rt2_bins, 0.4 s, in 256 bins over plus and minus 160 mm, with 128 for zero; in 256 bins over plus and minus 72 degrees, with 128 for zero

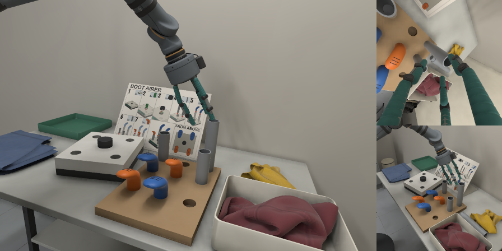R 662 -411 234, 23 -44 -87, 97 2 25, 66. Base. Camera -56 -584 430, 91 28 -30, 32 -94 8

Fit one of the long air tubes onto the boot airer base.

0 141 120 109 127 127 131 123 128 128 128
